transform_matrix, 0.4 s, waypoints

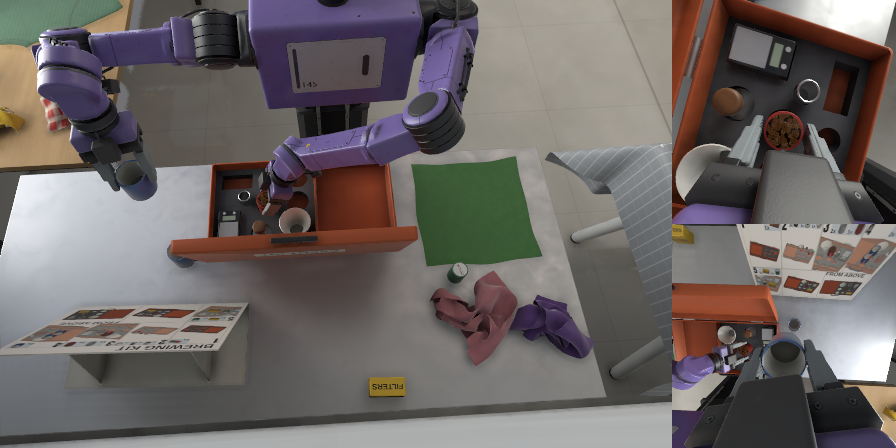R 385 -388 403, 24 5 -97, 20 -98 0, 55. L 276 -194 61, 3 -42 -91, -100 -7 0, 58. Base. Camera 817 -49 1111, -40 2 -92, 8 100 -1
right matrix: 0.951 0.195 0.241 0.385 0.189 -0.981 0.048 -0.388 0.246 0.000 -0.969 0.403; gripper: 0.055
left matrix: 0.062 -0.998 0.026 0.276 -0.907 -0.067 -0.416 -0.194 0.417 0.002 -0.909 0.061; gripper: 0.058
base: 0.000 0.000 0.000

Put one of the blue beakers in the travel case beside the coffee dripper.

right matrix: 0.951 0.196 0.241 0.385 0.190 -0.981 0.047 -0.388 0.245 0.001 -0.969 0.403; gripper: 0.050
left matrix: 0.061 -0.998 0.028 0.306 -0.906 -0.067 -0.417 -0.110 0.418 0.001 -0.908 0.133
